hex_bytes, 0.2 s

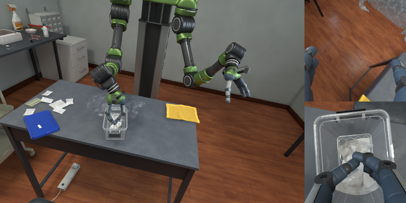R -105 550 617, 6 91 -41, -99 0 -13, 0, tips 0 -1 144, 12 4 146, -12 13 146. L 470 372 681, 34 77 -55, -85 0 -53, 126, tips 0 75 145, 12 -74 147, -12 -74 147. Camera 609, 8 55 83, 99 -14 0

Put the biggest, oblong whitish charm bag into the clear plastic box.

800800800800800800FF3800800800800800800800800800800800800800800800000800800800800800800800800800
